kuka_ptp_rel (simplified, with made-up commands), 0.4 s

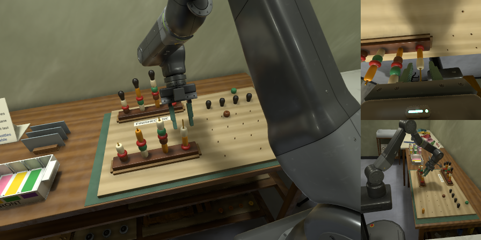R joints -20 48 75 12 86 20, 494 136 136, -50 4 -86, -8 -100 0, 42. Torso joints 472. Base. Camera 16 243 533, 77 -16 -61, -27 -96 -9

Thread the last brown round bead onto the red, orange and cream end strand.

PTP_REL {A1 4.56, A2 3.41, A3 -6.35, A4 -7.49, A5 4.67, A6 -12.50}
